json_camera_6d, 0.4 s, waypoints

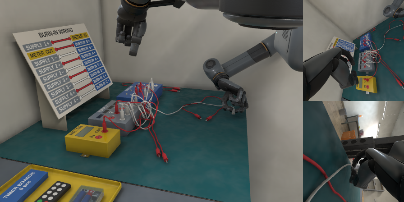R 315 42 1031, -23 90 -38, 85 -1 -52, 0, tips 17 35 107, 25 58 109, 6 44 70, -13 40 62. L -54 -123 707, -16 90 40, 21 42 -88, 7, tips 17 -30 108, 25 -63 109, 6 -44 75, -13 -40 66. Base. Camera 424, 0 -94 -35
{"right": {"position": [0.315, 0.042, 1.031], "rotation": [0.469, 0.444, 0.764, 0.854, -0.006, -0.521], "gripper": 0.000, "thumb": [0.017, 0.035, 0.107], "index": [0.025, 0.058, 0.109], "middle": [0.006, 0.044, 0.070], "ring": [-0.013, 0.040, 0.062]}, "left": {"position": [-0.054, -0.123, 0.707], "rotation": [0.964, 0.054, 0.260, 0.214, 0.422, -0.881], "gripper": 0.007, "thumb": [0.017, -0.030, 0.108], "index": [0.025, -0.063, 0.109], "middle": [0.006, -0.044, 0.075], "ring": [-0.013, -0.040, 0.066]}, "base": [0.000, 0.000, 0.000]}

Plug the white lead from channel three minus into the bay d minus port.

{"right": {"position": [0.314, 0.038, 1.030], "rotation": [0.467, 0.446, 0.764, 0.854, -0.004, -0.520], "gripper": 0.000, "thumb": [0.019, 0.044, 0.103], "index": [0.025, 0.049, 0.104], "middle": [0.006, 0.044, 0.065], "ring": [-0.013, 0.041, 0.058]}, "left": {"position": [-0.054, -0.123, 0.707], "rotation": [0.964, 0.054, 0.260, 0.214, 0.422, -0.881], "gripper": 0.007, "thumb": [0.017, -0.030, 0.108], "index": [0.026, -0.063, 0.109], "middle": [0.006, -0.044, 0.075], "ring": [-0.013, -0.041, 0.066]}, "base": [0.000, 0.000, 0.000]}
